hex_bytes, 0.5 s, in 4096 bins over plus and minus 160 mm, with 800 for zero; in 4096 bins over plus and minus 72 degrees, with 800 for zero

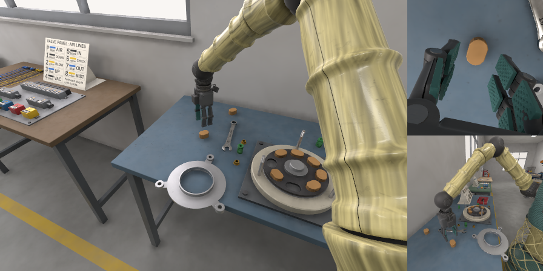R 1 509 758, 1 100 0, 44 -1 -90, 49. Base. Camera 608, 0 62 78, 100 0 0

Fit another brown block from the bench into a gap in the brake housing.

8228538D98008008008F27FA800801
